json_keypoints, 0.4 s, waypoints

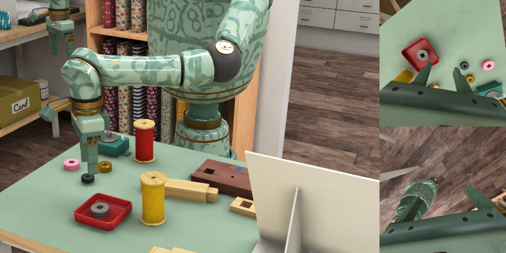R 295 -382 940, 0 0 -100, 0 -100 0, 110. L 560 268 897, 0 0 -100, -28 -96 0, 53. Base. Camera 1044 1182 1432, -59 -70 -40, -77 63 3
{"right": {"points": [295.1, -382.4, 1059.5, 295.0, -317.3, 939.6, 294.9, -447.3, 939.5]}, "left": {"points": [560.2, 268.1, 1016.8, 550.1, 233.1, 896.8, 570.4, 303.5, 896.9]}, "base": [0.0, 0.0, 0.000]}

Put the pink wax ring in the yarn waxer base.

{"right": {"points": [295.1, -382.7, 1059.4, 295.0, -317.6, 939.5, 295.0, -447.6, 939.4]}, "left": {"points": [526.3, 116.1, 985.1, 515.8, 80.9, 865.2, 536.1, 151.3, 865.1]}, "base": [0.1, -0.1, 0.000]}
